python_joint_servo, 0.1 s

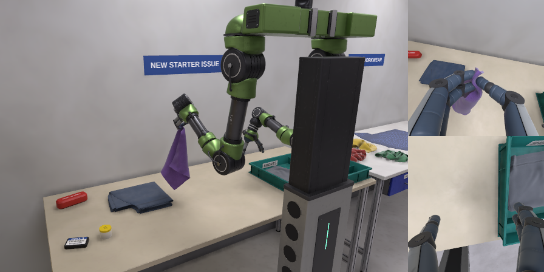R joints 2 6 101 33 -104 96, 510 -201 228, 4 -14 -99, 0 -99 14, 126, tips 0 -75 146, 12 74 146, -12 74 147. L joints 12 3 127 49 -87 82, 591 221 435, 74 0 -67, 6 -100 7, 0, tips 0 8 142, 12 -10 145, -12 -7 144. Torso joints 841. Base. Camera -768 883 815, 83 -49 -28, -51 -86 0
right.servo_j([0.042, 0.109, 1.762, 0.576, -1.809, 1.668])
right.gripper.move(0.126)
right.move_thumb(0.000, -0.075, 0.146)
right.move_index(0.012, 0.074, 0.146)
right.move_middle(-0.012, 0.074, 0.147)
left.servo_j([0.209, 0.050, 2.214, 0.856, -1.513, 1.427])
left.gripper.move(0.000)
left.move_thumb(0.000, 0.008, 0.142)
left.move_index(0.012, -0.010, 0.145)
left.move_middle(-0.012, -0.007, 0.144)
torso.move(0.841)
base.move(0.000, 0.000, 0.000)

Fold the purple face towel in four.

right.move_index(0.012, 0.074, 0.147)
left.move_thumb(0.000, -0.005, 0.136)
left.move_index(0.012, 0.003, 0.140)
left.move_middle(-0.012, 0.002, 0.140)
